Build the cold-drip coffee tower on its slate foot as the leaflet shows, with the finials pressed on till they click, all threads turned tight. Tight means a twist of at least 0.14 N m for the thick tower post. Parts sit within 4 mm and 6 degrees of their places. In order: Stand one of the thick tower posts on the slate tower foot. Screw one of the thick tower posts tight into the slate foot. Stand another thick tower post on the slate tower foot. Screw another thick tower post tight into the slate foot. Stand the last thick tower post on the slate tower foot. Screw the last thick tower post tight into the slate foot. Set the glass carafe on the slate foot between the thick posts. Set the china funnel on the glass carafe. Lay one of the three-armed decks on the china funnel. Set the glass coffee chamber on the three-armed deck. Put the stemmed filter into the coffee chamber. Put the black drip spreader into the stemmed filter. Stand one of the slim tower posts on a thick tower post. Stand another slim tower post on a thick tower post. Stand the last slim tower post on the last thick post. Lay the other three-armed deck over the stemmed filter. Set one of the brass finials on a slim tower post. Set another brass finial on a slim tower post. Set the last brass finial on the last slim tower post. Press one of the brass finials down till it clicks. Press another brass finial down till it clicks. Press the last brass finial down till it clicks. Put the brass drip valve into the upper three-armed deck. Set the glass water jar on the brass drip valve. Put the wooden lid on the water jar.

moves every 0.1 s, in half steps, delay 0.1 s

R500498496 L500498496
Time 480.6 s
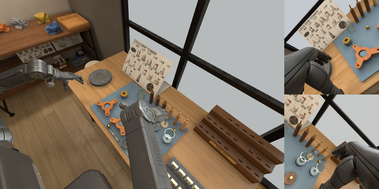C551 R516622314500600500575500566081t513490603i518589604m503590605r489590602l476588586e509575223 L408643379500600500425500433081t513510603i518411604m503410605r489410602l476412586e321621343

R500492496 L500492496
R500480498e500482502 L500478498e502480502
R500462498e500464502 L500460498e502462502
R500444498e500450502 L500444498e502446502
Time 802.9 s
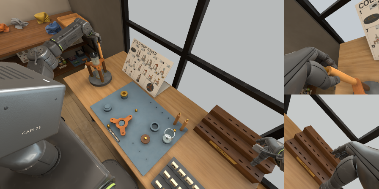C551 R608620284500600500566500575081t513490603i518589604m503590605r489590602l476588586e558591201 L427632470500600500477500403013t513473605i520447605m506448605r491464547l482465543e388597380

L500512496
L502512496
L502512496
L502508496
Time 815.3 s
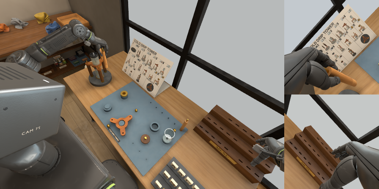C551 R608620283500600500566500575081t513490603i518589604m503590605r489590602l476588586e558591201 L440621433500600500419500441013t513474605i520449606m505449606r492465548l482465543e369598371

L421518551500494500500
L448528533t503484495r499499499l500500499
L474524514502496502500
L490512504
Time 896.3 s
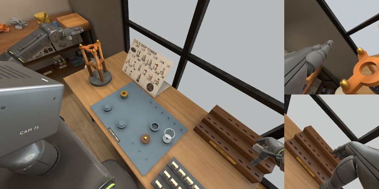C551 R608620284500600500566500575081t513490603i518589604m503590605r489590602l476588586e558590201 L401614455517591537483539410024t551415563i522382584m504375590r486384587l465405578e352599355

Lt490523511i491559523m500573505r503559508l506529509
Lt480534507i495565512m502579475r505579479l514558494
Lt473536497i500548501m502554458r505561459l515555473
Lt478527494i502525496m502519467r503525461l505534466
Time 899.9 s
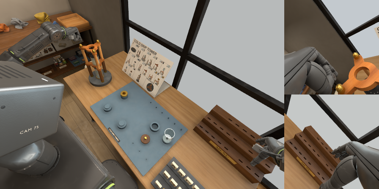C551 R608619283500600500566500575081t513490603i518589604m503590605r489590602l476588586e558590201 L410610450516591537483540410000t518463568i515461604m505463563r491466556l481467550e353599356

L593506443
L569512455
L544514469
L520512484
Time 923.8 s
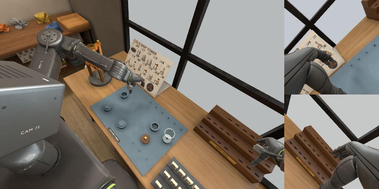C551 R608620283500600500566500575081t513490603i518589604m503590605r489590602l476588586e558590201 L502639368499600501421500439072t513503605i520418605m505419605r492466555l482468550e415577380

L585552407498532498500e610522490
L585554407498530498500e610526484
L585554409498530498500e610534478
L583556407498530498500e608538472
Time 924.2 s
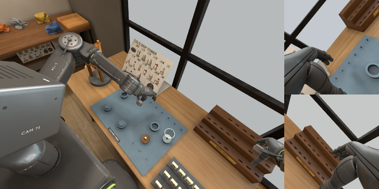C551 R608620283500600500566500575081t513490603i518589604m503590605r489590602l476588586e558590201 L518648353499600501411499455072t513503605i520418605m505419605r492466555l482468550e434581378

L583556407498530498500e604540467
L583558409498530498500e599544461
L581558409498530498500e597546453
L581558411498530498500e593550447
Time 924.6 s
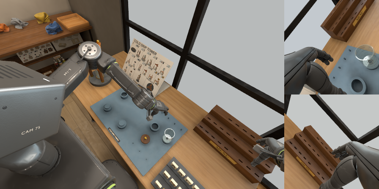C551 R608620283500600500566500575081t513490603i518589604m503590605r489590602l476588586e558590201 L532658337498600500404498472072t513503605i520418605m505419605r492466555l482468550e452588371

L577558415500530496500e583550445
L563552431500524496500
L543544449500518496500
L524528470
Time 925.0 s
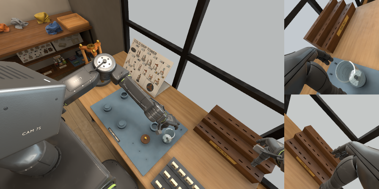C551 R608620283500600500566500575081t513490603i518589604m503590605r489590602l476588586e558590201 L545669324499600500401499487072t513503605i520418605m505419605r492466555l482468550e464595363

hold
hold
hold
hold
L498516502
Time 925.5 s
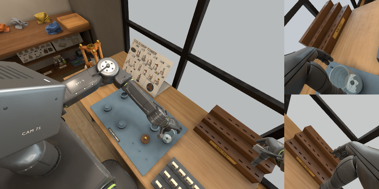C551 R608620283500600500566500575081t513490603i518589604m503590605r489590602l476588586e558590201 L546670323500600500401500488072t513503605i520418605m505419605r492466555l482468550e466597362

L496534502
L496548502
L496548500
L496532500
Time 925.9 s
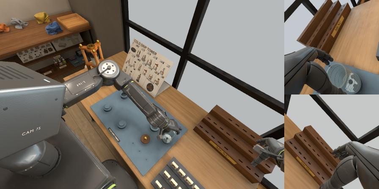C551 R608620283500600500566500575081t513490603i518589604m503590605r489590602l476588586e558590201 L546676323500600500401500488072t513503605i520418605m505419605r492466555l482468550e466602361

L496514500500500500500
hold
hold
hold
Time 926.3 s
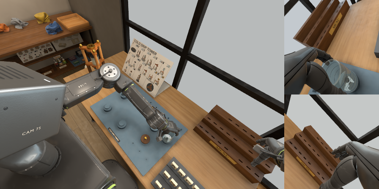C551 R608620283500600500566500575081t513490603i518589604m503590605r489590602l476588586e558590201 L546679323499600500401499488072t513503605i520418605m505419605r492466555l482468550e466604361

hold
hold
L496498502
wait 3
Lt500497500i500502500m500503500
Lt500495500i500504500m500505500
Li500504500
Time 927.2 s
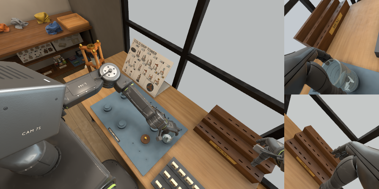C551 R608620283500600500566500575081t513490603i518589604m503590605r489590602l476588586e558590201 L545679323499600500401499488067t513501605i520420606m505421605r492466555l482468550e466604361

Lt500496500i500504500m500505500
Lt500495500i500504500m500505500
Li500504500m500505500
Lt500496500i500504500m500505500
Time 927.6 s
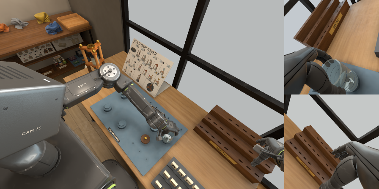C551 R608620283500600500566500575081t513490603i518589604m503590605r489590602l476588586e558590201 L545679323499600500401499488056t513495605i520426605m505427605r492466555l482468550e466604361

Lt500496500i500504500m500499500
Lt500501500i500504500m500499500
Lt500497500i500501500m500502500
Lt500489500i499505500m500507499r500500499l500499499
Lt501480498i499508500m500511498r500500497l501500498
Lt501478497i499510499m500511498
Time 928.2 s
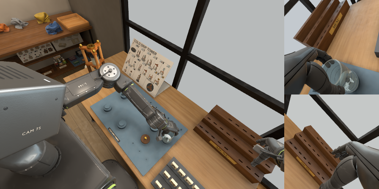C551 R608620283500600500566500575081t513490603i518589604m503590605r489590602l476588586e558590201 L545679323499600500401499488052t513493605i520428605m505428605r492466554l482467549e466604361

Lt501478497i499511499m500512498l501500498
L498494500i499512499r500500498l500500498
L498478500r500500498l500500498e506480496
L496454500r500500498l500500498
L492424504500498500500
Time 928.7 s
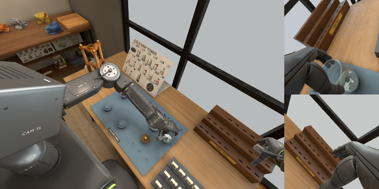C551 R608620283500600500566500575081t513490603i518589604m503590605r489590602l476588586e558590201 L546677323499600500401499488051t513492605i520428605m505429605r492466551l483467546e466601361

L484402510500496500500r499500498l500500498
L468390522500492500500e464426525
L452388535500490500500e450422531
L435392549500486500500t502478497r500499499l500499499e431422539
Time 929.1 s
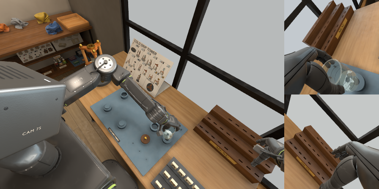C551 R608620283500600500566500575081t513490603i518589604m503590605r489590602l476588586e558590201 L543661326500600500401500485051t513492605i520429605m505429605r492467549l482467544e460589366

L423400559500484502500e419432541
L413412567500482502500e407442541
L409422571500482502500e399450539
L405430573500482502500t501478497r500499499l500499499e392458536
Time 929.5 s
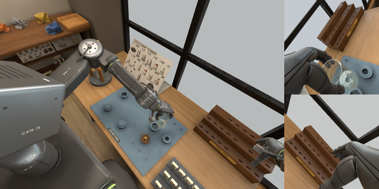C551 R608620283500600500566500575081t513490603i518589604m503590605r489590602l476588586e558590201 L528642338500600500403500474051t513492605i520429605m505429605r492466548l482466543e444578373

L401436575500480502500e386466532
L399440577500480502500e380474526
L397444579500480502500e376482520
L399448579500480502500e376490514
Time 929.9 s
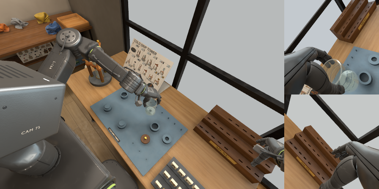C551 R608620283500600500566500575081t513490603i518589604m503590605r489590602l476588586e558590201 L513633349500600500406500465051t513492605i520429605m505429605r492465547l482465543e423573378

L399450581500480502500e376496506
L399450583500480502500e376504500
L399450585500480502500e380510492
L401450587500480502500e386518488
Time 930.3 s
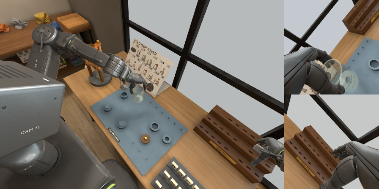C551 R608620283500600500566500575081t513490603i518589604m503590605r489590602l476588586e558590201 L494623365500600500412500452051t513492605i520429605m505429605r492465547l482465543e401573378

L403450587500480502500e394522483
L405450589500480500500e404526479
L407450591500480500500
L407450593500480502500
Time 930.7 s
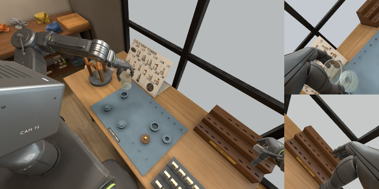C551 R608620283500600500566500575081t513490603i518589604m503590605r489590602l476588586e558590201 L480616379500600500417500444051t513492605i520429605m505429605r492465547l482465543e383578375

L409448595500478502500
L411450597502478502500
L413450597502480502500
L415450599502480502500
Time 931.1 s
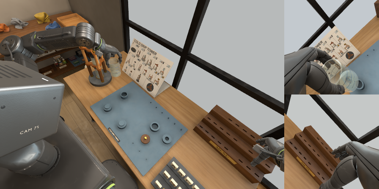C551 R608620283500600500566500575081t513490603i518589604m503590605r489590602l476588586e558590201 L463606397500600500426500433051t513492605i520429605m505429605r492465547l482465543e373583372

L415450599500480502500e476504486
L417450601500478500500
L417450601502478500500
L419450603502478500500e500486496
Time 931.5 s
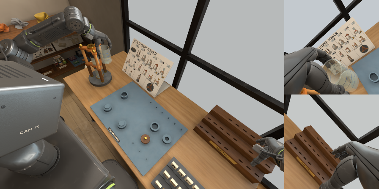C551 R608620283500600500566500575081t513490603i518589604m503590605r489590602l476588586e558590201 L449598415500600499434499424051t513492605i520429605m505429605r492465547l482465543e370584370

L421452605502480502500e508474498
L421458605502480502500e516470502
L419464607502478502500e520462500
L417474607502478502500
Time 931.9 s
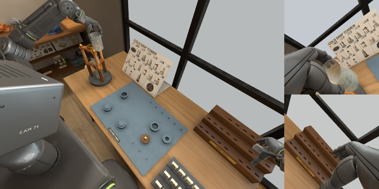C551 R608620284500600500566500575081t513490603i518589604m503590605r489590602l476588586e558590201 L437591431500600499442499418051t513492605i520429605m505429605r492465547l482465543e372579370

L417484607504478502500
L423510599504480502500
L433532589504482502500
L453552561502486502500
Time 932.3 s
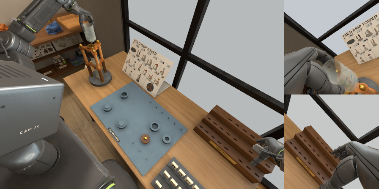C551 R608620283500600500566500575081t513490603i518589604m503590605r489590602l476588586e558590201 L424590449500600499453499412051t513492605i520429605m505429605r492465547l482465543e377576372

L470556534
L484540512
L492518502502498500500
hold
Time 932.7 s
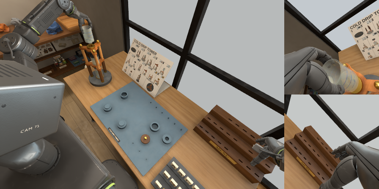C551 R608619284500600500566500575081t513490603i518589604m503590605r489590602l476588586e558590201 L419598456499600500457499410051t513492605i520429605m505429605r492465547l482465543e376579372

hold
hold
hold
hold
L500498496
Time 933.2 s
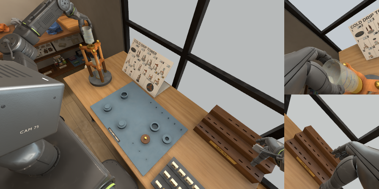C551 R608620284500600500566500575081t513490603i518589604m503590605r489590602l476588586e558590201 L419599456499600500457500410051t513492605i520429605m505429605r492465547l482465543e376579372

hold
hold
L500498496
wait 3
L498500496
L498504496
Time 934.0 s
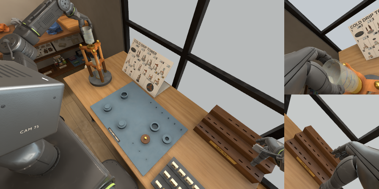C551 R608620284500600500566500575081t513490603i518589604m503590605r489590602l476588586e558590201 L419599455499600500457500410051t513492605i520429605m505429605r492465547l482465543e376580372

L496510496
L496512496
L498512496
L498512496
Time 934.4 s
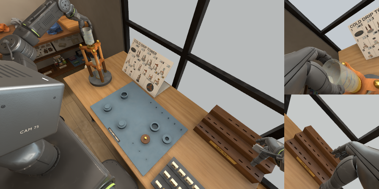C551 R608620284500600500566500575081t513490603i518589604m503590605r489590602l476588586e558590201 L419601455499600500457500410051t513492605i520429605m505429605r492465547l482465543e375581372

L498512498
L498512498
L500512498
L500510496e498498498
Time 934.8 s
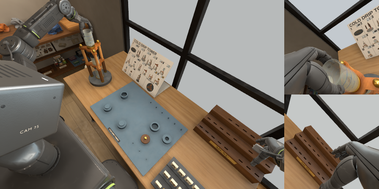C551 R608620284500600500566500575081t513490603i518589604m503590605r489590602l476588586e558590201 L419603455499600500457500410051t513492605i520429605m505429605r492465547l482465543e374582372

L500510496
L498510496
L498512498
L498512498
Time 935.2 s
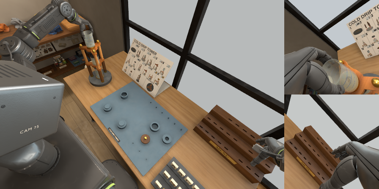C551 R608620284500600500566500575081t513490603i518589604m503590605r489590602l476588586e558590201 L419606455499600500457500410051t513492605i520429605m505429605r492465547l482465543e373582372

hold
L500498498
hold
hold
